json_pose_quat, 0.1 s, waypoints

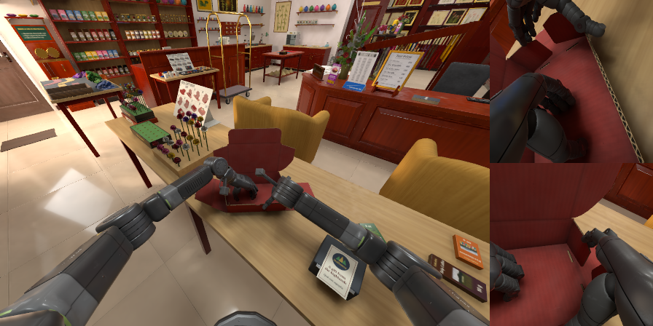R 540 -102 860, 22 28 -94, 84 -55 4, 96, tips 14 -37 106, 20 130 107, 4 131 108, -12 131 105, -31 125 83. L 551 17 817, 1 0 -100, -23 97 0, 50, tips 14 -15 124, 21 -81 125, 4 -80 125, -12 -81 122, -27 -83 109. Base. Head 2 38. Camera 92 2 1400, 77 2 -64, 3 -100 0
{"right": {"position": [0.540, -0.102, 0.860], "rotation": [0.069, -0.863, -0.472, -0.165], "gripper": 0.096, "thumb": [0.014, -0.037, 0.106], "index": [0.020, 0.130, 0.107], "middle": [0.004, 0.131, 0.108], "ring": [-0.012, 0.131, 0.105], "little": [-0.031, 0.125, 0.083]}, "left": {"position": [0.551, 0.017, 0.817], "rotation": [0.006, -0.115, 0.993, -0.002], "gripper": 0.050, "thumb": [0.014, -0.015, 0.124], "index": [0.021, -0.081, 0.125], "middle": [0.004, -0.080, 0.125], "ring": [-0.012, -0.081, 0.122], "little": [-0.027, -0.083, 0.109]}, "base": [0.000, 0.000, 0.000], "head": [0.030, 0.658]}

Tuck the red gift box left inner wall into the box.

{"right": {"position": [0.541, -0.101, 0.852], "rotation": [0.081, -0.864, -0.471, -0.155], "thumb": [0.005, -0.028, 0.115], "index": [0.019, 0.129, 0.107], "middle": [0.004, 0.126, 0.111], "little": [-0.031, 0.125, 0.084]}, "left": {"position": [0.548, 0.019, 0.805], "rotation": [0.001, -0.113, 0.994, 0.001], "gripper": 0.051, "thumb": [0.015, -0.014, 0.124], "index": [0.021, -0.079, 0.125], "middle": [0.004, -0.079, 0.125]}, "head": [0.038, 0.658]}
